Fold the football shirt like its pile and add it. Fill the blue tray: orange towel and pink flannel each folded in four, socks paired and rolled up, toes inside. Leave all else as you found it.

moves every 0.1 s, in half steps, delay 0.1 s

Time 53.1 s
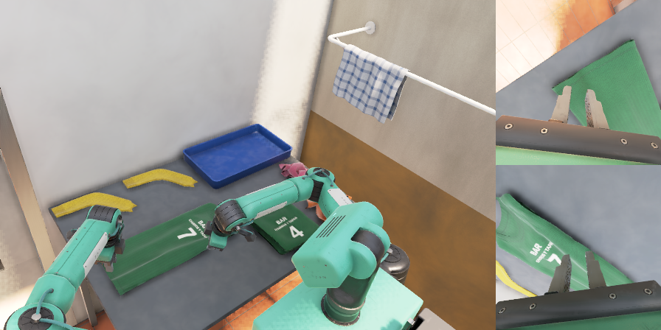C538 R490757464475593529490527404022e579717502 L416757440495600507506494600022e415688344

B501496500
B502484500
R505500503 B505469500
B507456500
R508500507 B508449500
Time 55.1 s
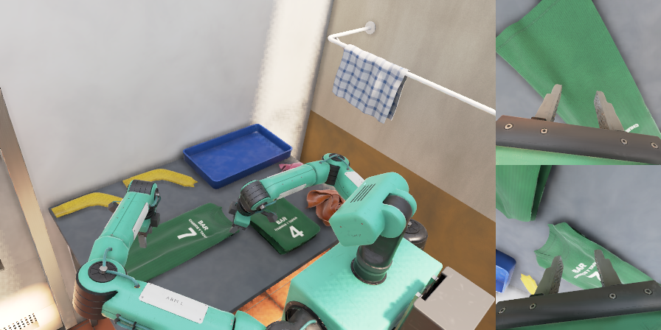C538 R506758486476593529480524405055e594718525 L437757470498600505516495599055e437689375

R450502467493528508500 L504502550494532494500
R449504469493530508500 L504504546494532494500
R451506470493528508500 L505506544494530494500
R450508471492528509500 L506504542494530494500
R450510474492528509500 L509506540494532494500
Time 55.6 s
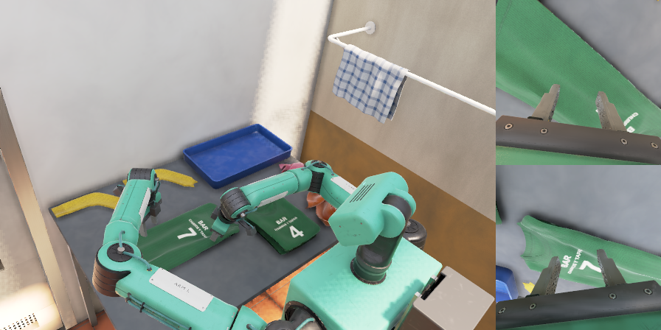C538 R492760478477593529453515413055e578722517 L438759483505600498544499590055e443694392

R449512476492528509500 L509508537494532494500
R449514476493528508500 L511510534494530494500
R450514478495528509500 L512512532494530494500
R450516478495528509500 L513514530494530494500
R452520479493526508500 L514516529495528497500
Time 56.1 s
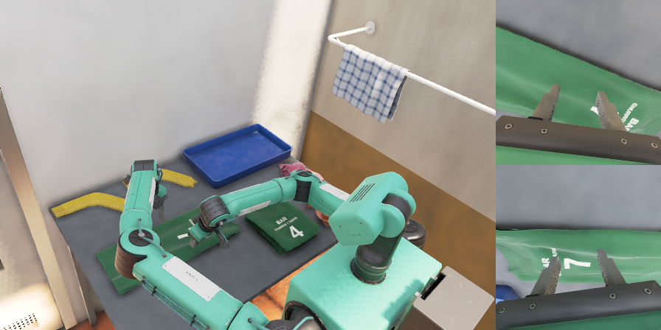C538 R478764472478593529432507427055e567726509 L440762492509599491567501574055e449698404

R454526483495520509500 L512524523497522498500
R460530486496514507500 L512532516499516497500
R468530491498510503500 L510530510499510497500
R478524494499506502500 L507522508500506500500
R490510497 L507512504500504500500
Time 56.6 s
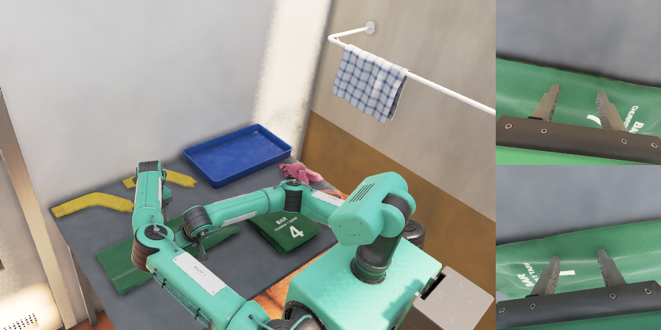C538 R467772469479594528422501438055e559730500 L442770498511598486578500563055e456704414

hold
R503498499
hold
L501498498
R502500501499502502500 L501500498
R501502498 L503504499
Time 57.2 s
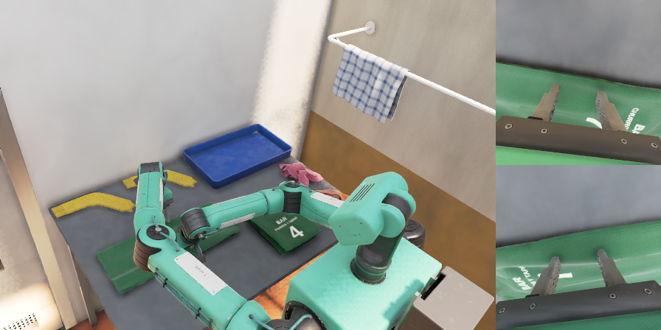C538 R466773468478593528421500438055e558731499 L443771498511598486579500561055e457705415

R501506498 L504506500
R501510498 L505508499
R501510498 L505510499
R500510496502500501500 L505510499
R502510497 L507510499
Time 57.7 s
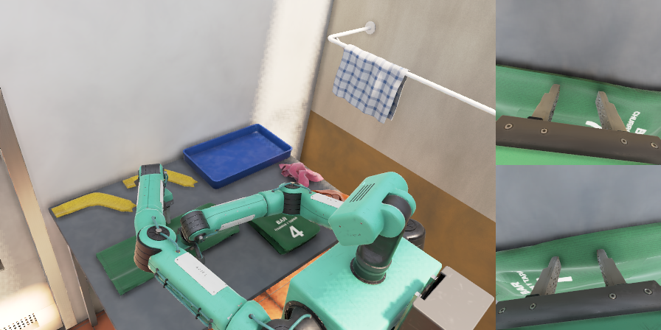C538 R466775468478593528421500439055e558732499 L443773498511598486579500561055e457706415

R501510498 L505508499
R501506498 L504506500
R501504498
L503500499
hold
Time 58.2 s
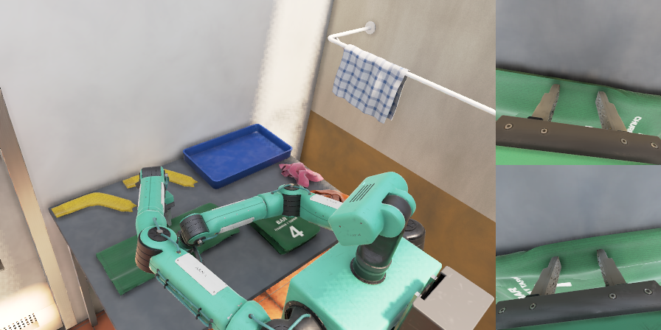C538 R466778468478593529421500439055e558733498 L444776499511598486579500561055e458708416

hold
hold
hold
hold
L505498499
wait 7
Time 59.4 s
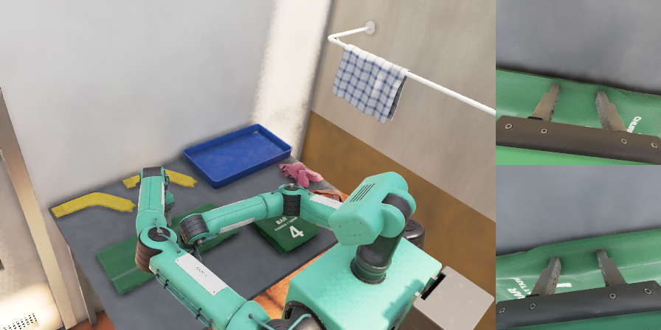C538 R465778468478593529421500439055e558733498 L444776499511598486579500561055e458708415

R503500499 L503500499
R503504499 L503502499
R502506501 L503504499
R502504501 L503506499
R503504499 L503506499
L503506499
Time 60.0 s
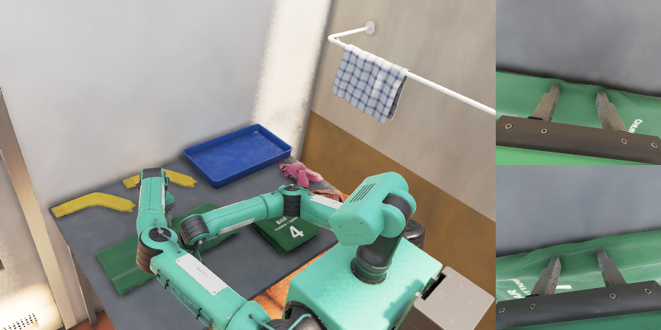C538 R466779468478593529421500439055e558734498 L444777499511598486579500562055e458708416

R500504500
hold
L502506497
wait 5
R502504501500500500485 L503506499500500500485
hold
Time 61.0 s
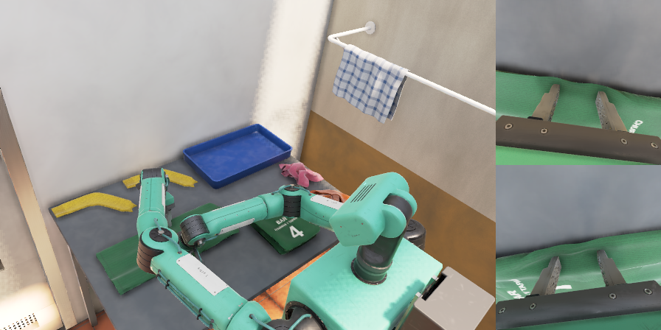C538 R465779468478593529421500439051e558734498 L444778499511599487579500562055e458709416

R502506501
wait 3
R502504501
hold
hold
R502504501500500500490 L502506497500500500490
R502504501500500500490 L502506497500500500490
R503506499500500500490 L504506498500500500493
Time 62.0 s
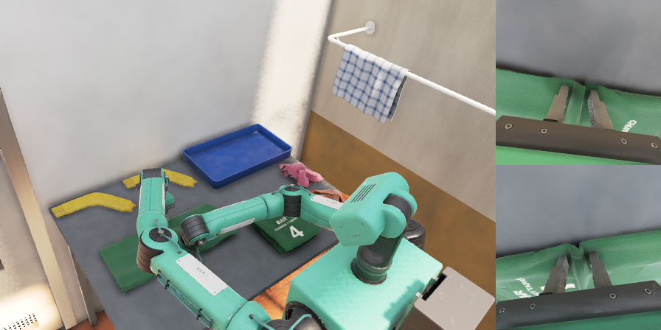C538 R465779468477593529421499439030e558734498 L444778499510599487579500562031e458709416

hold
hold
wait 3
R502504501499500497503
hold
hold
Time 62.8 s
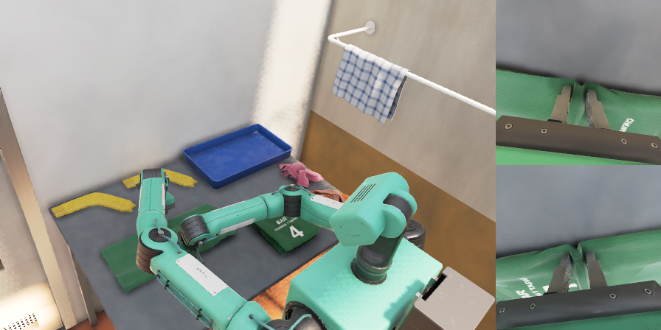C538 R466779468477593529421500439025e558734498 L444778499510599487579500562024e458709416

R500506500500500500490 L502506497498500499476
R500506500500500500490
R503504499500500500490
R503506499500500500492
R502506501500500500494
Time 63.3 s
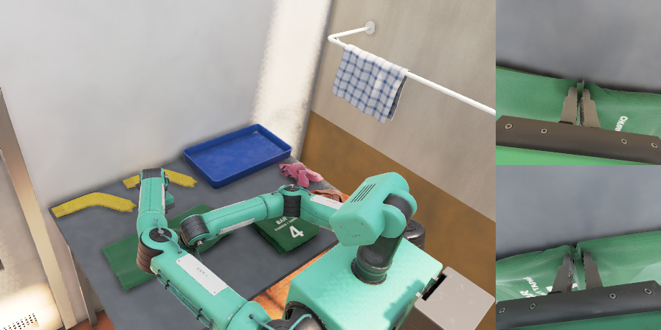C538 R465779468477593529421500439013e558734498 L444778499511599487579500562006e458709416

hold
hold
hold
hold
hold
hold
hold
hold
L504508498
hold
L504506498
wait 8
L504508498
hold
L504506498
hold
hold
hold
hold
hold
hold
L504508498
hold
L504506498
hold
hold
hold
hold
hold
hold
L504508498
hold
L504506498
hold
hold
hold
hold
hold
hold
L504508498
hold
L504506498
hold
hold
hold
R502494501 L503496499
R503480499 L503482499
R503464499 L503466499
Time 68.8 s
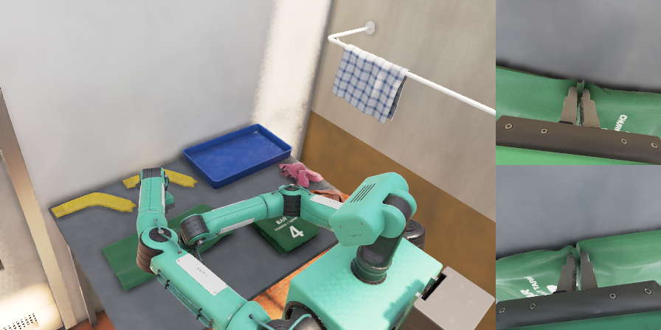C538 R465778468478593529421500439007e558734498 L444777499511598487579500562006e458709416

R504452498 L504452498
R504450498 L504448498
R504450498 L501450498
R504452498 L501450498
R504450498 L504450498
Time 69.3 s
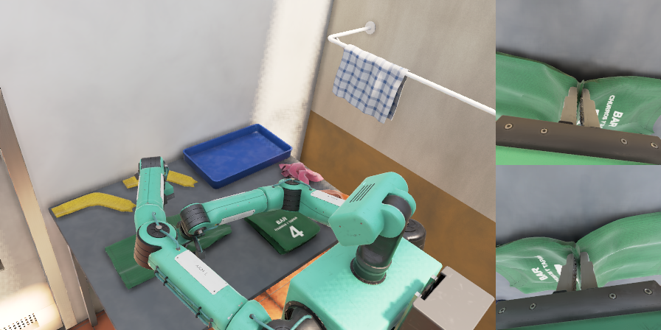C538 R466764468477593529421500439007e556727499 L444764499511598487579500562006e457701415

R505450496 L504450498
R505450496 L505450496
R505450496 L505450496
R505450496e493464501 L506450497
R505450496e495450504 L507452495
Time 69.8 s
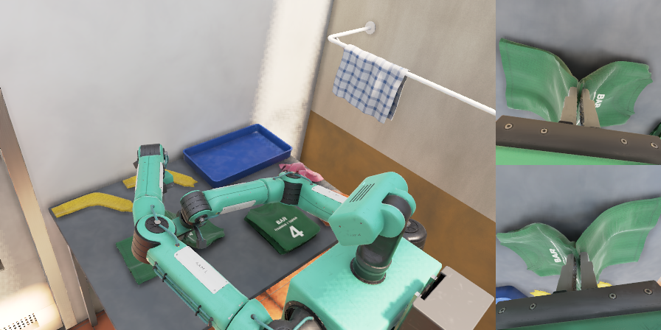C538 R466752467477593529421500439007e555721500 L444751499511599487579500562006e457696414

R506452494e497438505 L507450495
R506452494e498438503 L506450494
R506450497e499452502 L507450495
R507450495e502454501 L507452495e508490507
R507450495e503448499 L507452495e510480506
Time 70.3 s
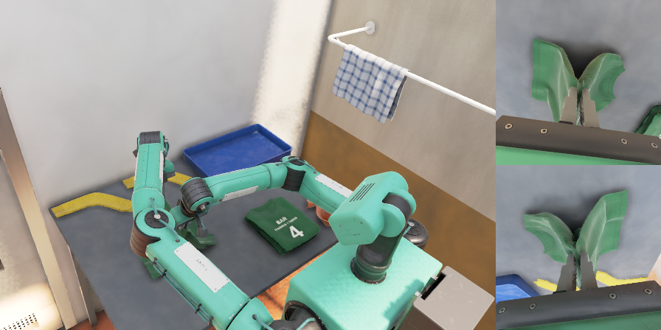C538 R467739466478593529421500439007e555706501 L446738497511599487579500562006e457689413

R506450494e503458499 L507450492
R507452495e499464495 L508448493
R508452493498496499500e505460499 L507452495500496500500
R509452496500492500500e511452501 L506454494500492500500
R512452500500492500500e515460506 L506450494500490500500
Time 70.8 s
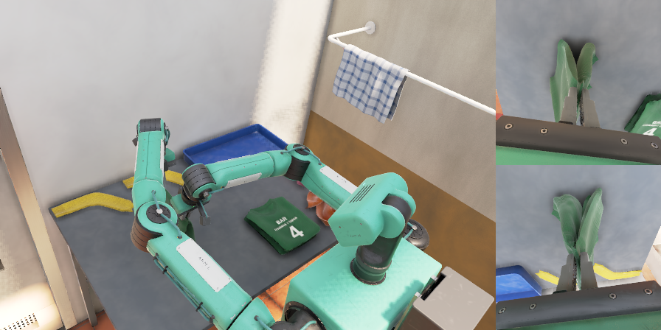C538 R468725464477593528423500437007e556690501 L447724496511599487577500564006e459681412

R516452500500492500500 L509452492499490502500
R518452501500492500500 L508454493499492502500
R520454502500492500500e518466505 L508454493500492500500
R518458501500492500500e522456506 L507458492500492500500
R516462500500494500500e519464504 L507462492500492500500
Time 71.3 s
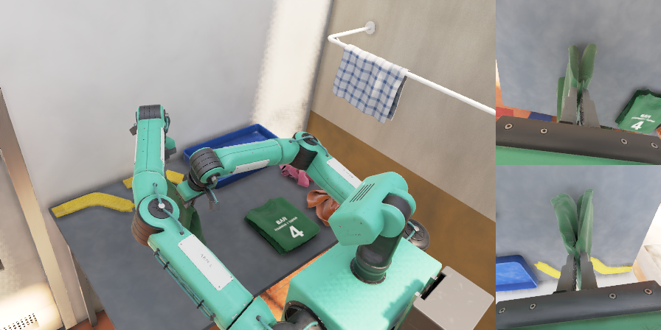C538 R472714465475593526427500431007e560683502 L448713495512599488572500569006e460676411

R513470501500494500500 L507470495500494500500
R511480501 L505480496500496500500
R506488501 L504488498
hold
hold
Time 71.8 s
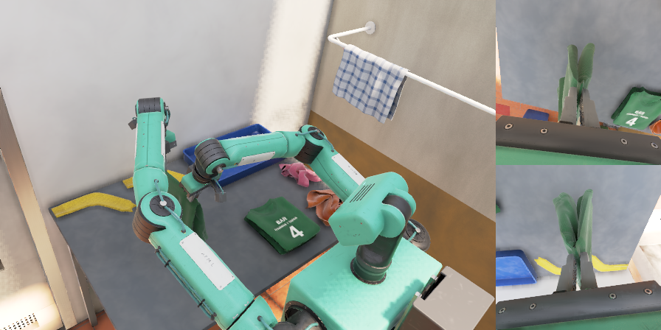C538 R474708465474593525430500429007e563677503 L449707494512599488570500572006e461673410

hold
hold
hold
hold
hold
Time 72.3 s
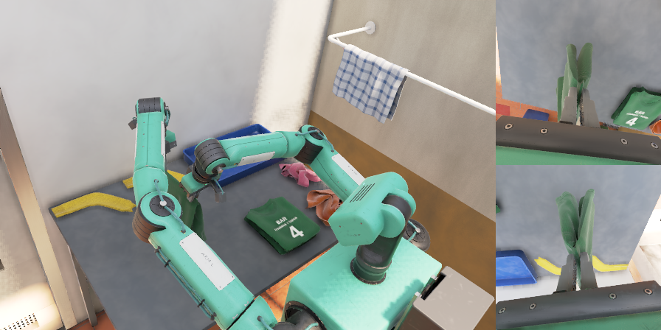C538 R474708465474593525430500429007e563677503 L449707494512599488570500572006e461673410

hold
hold
hold
hold
hold
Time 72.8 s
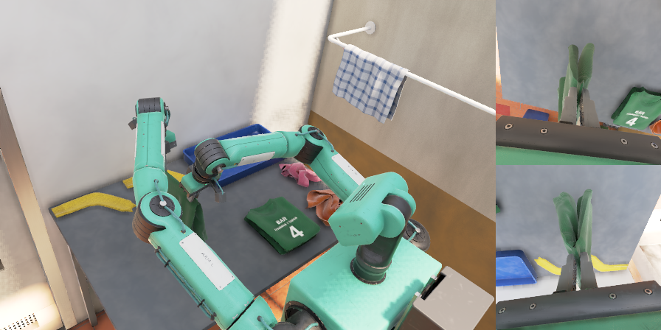C538 R474708465474593525430500429007e563677503 L449707494512599488570500572006e461673410

hold
hold
hold
hold
hold
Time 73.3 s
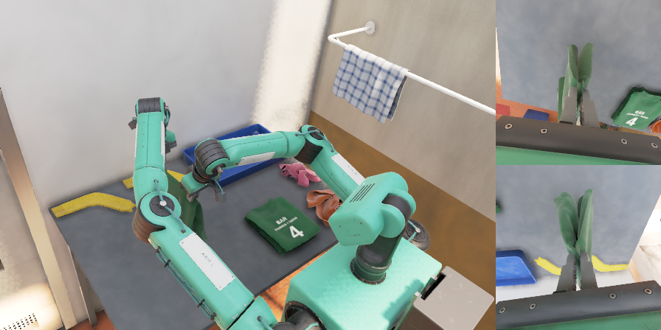C538 R474708465474593525430500429007e563677503 L449707494512599488570500572006e461673410

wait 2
R508498502500494500500 L503498499500494500500
R515496511500488500500 L503498499500488500500
R520496518500484500500 L503496499500482500500
R522496522500480500500 L503496499500480500500
R522496522500478500500 L503496499502478501500
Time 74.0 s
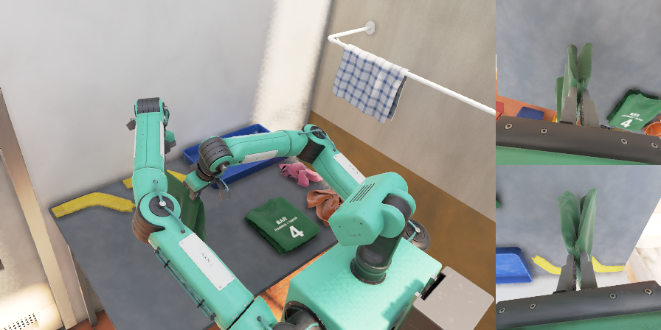C538 R476708468472593523435500424007e566678505 L449707494513598489564500577006e460673410

R522496522498478499500 L504496498502478501500
R521498524498478499500 L504494498500478500500
R520498525500478500500 L504496498500476500500
R518496524499478502500 L504498500500476500500
R517496523500478500500 L503496499500478500500
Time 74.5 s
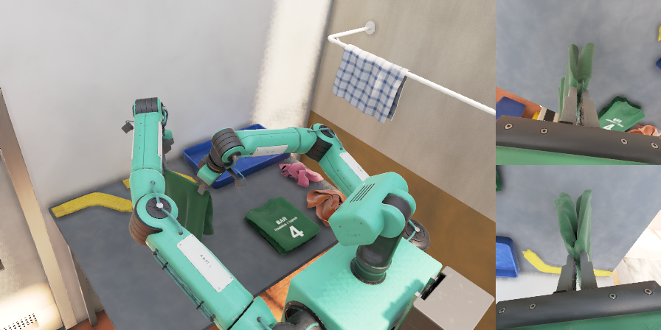C538 R481708474468593517453500412007e575681513 L449707494515599492546500589006e459673408

R517496526500478500500 L503496499500478500500
R516496525500478500500 L503496499500478500500
R517498523500478500500 L505496499500478500500
R516498525500478500500 L505496499500478500500
R514496524500478500500 L503498499502478501500
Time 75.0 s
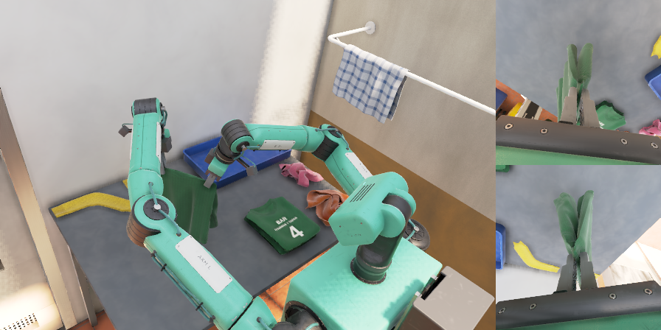C538 R486707482465593509474499403007e584685519 L449706494517599496525500597006e458672406

R514496524500478500500 L503498499502478501500
R512498523500478500500 L503496499500476500500
R511498525500478500500 L503496499500476500500
R511498525500478500500 L503498499500478500500
R510496527500478500500 L504498500500478500500
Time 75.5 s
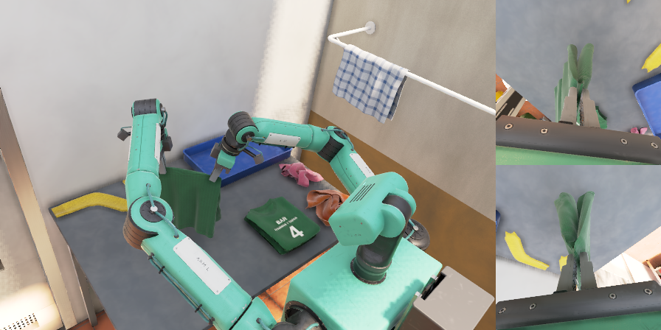C538 R488707490463593501495499400007e589689522 L450706495517599500504499600006e456672404

R510496527500478500500 L506496501500478500500
R509498528500478500500 L504496500500478500500
R507498527498478499500 L504498500500478500500e503494499
R505498528500478500500 L506498501500476500500
R505496528500478500500 L509496500502476501500
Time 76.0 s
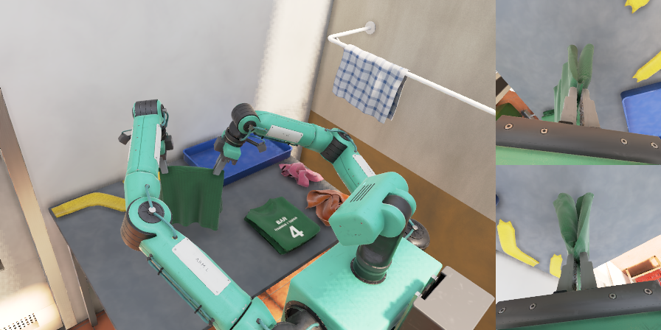C538 R490707497464593494514499401007e592691524 L451706495517599503486500599006e456671403

R504496530500478500500 L507498499502478501500
R503498532500478500500 L506496501500478500500
R503498532501478498500 L508498502500478500500
R502498533501478498500 L510498503500478500500
R501496531500478500500 L510496503500478500500
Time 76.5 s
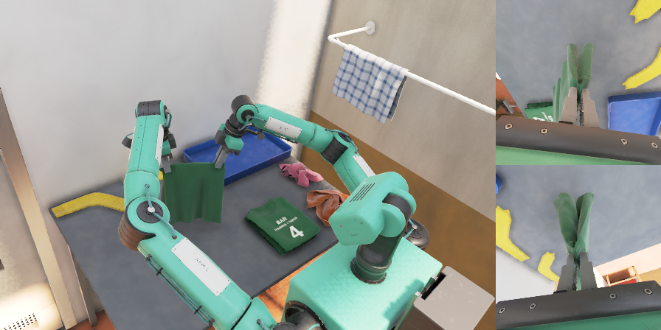C538 R490707507466593486537499407007e593693524 L453706497515599507463499593006e455669401

R498496531500478500500 L510496503500478500500
R497496533502478501500 L510498503500478500500
R497498533502478501500 L510498503500476500500
R497498530500480500500 L511496504500476500500
R498496529500482500500 L510496503502480501500
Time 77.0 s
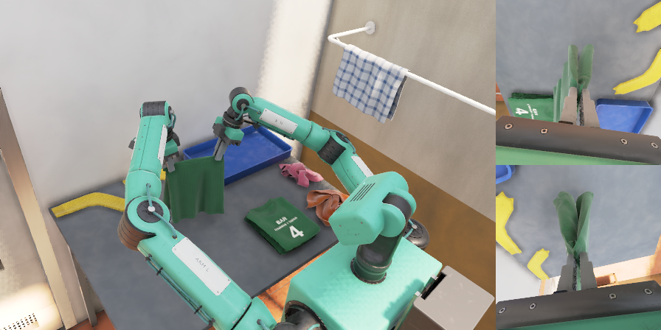C538 R489707515469593480553499416007e591693524 L455706498514599509446500584006e455668401

R497496526500482500500 L509498500500484500500
R498498520500486500500 L507498499500486500500
R499498513500490500500 L506498501500490500500
R501496507 L503498499500494500500
hold
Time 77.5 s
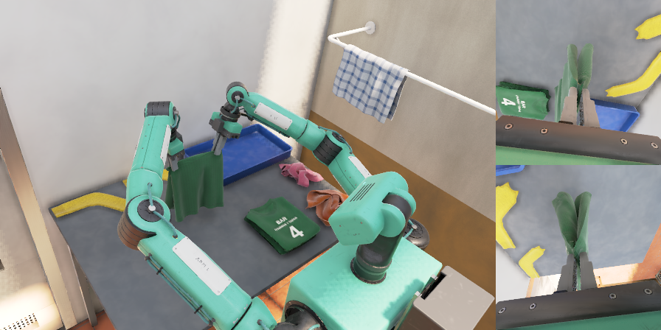C538 R488707522473593475565499424007e588693522 L457706499513599512435499576006e456667400

hold
hold
hold
hold
hold
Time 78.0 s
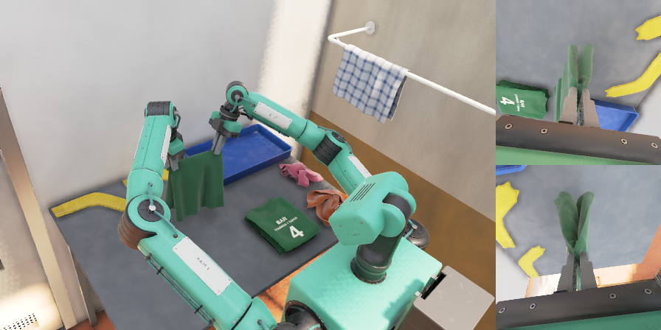C538 R488707522473593475565499424007e587692522 L457706499513599512434500575006e456667400

hold
hold
hold
hold
hold
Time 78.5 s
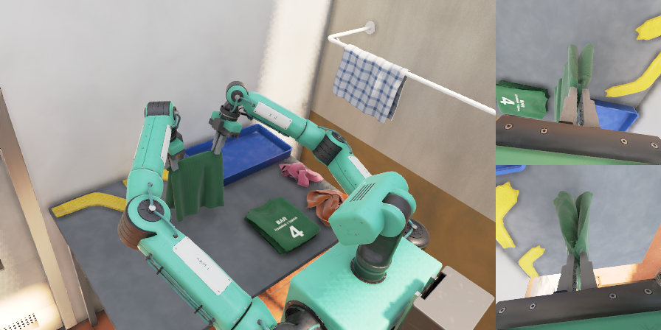C538 R488707522473593475565499424007e587692522 L457706499513599512434500575006e456667400

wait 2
B500499500
B498493500
B495483500
B491470501
B488459501
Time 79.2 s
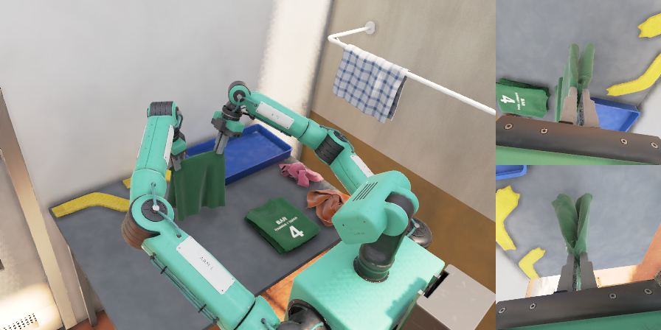C538 R491707524473593475565499424007e591692524 L461706501513598512434500575006e459667402

B486450500
B484444500
B483440501
B483441502
B483443501
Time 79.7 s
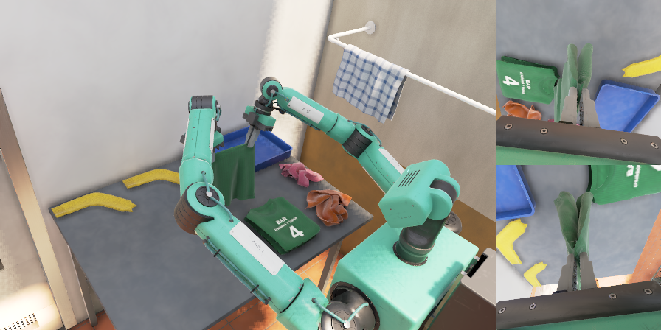C538 R520707537473593475566499425007e616692536 L489706514512599512434500575006e485667414

B484447500
B487455500
B490465500
B493476500
B497488501
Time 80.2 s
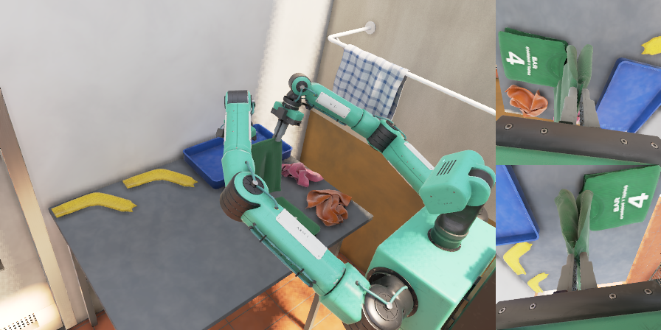C538 R544707549472593474566499425007e641692548 L513705525512599511434500575006e510667425

R497498494
hold
hold
hold
R505498499
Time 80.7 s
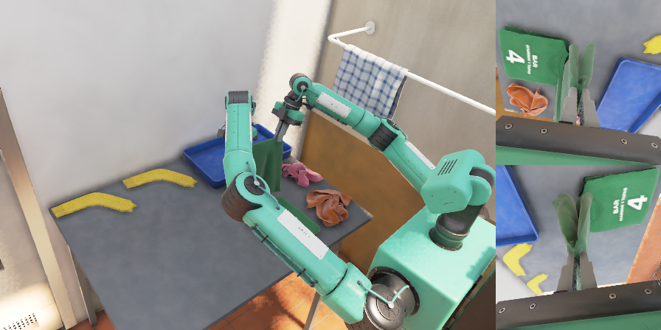C538 R544707548473593475566499425007e643693549 L513706525513599512433500575006e513667426

hold
hold
hold
hold
hold
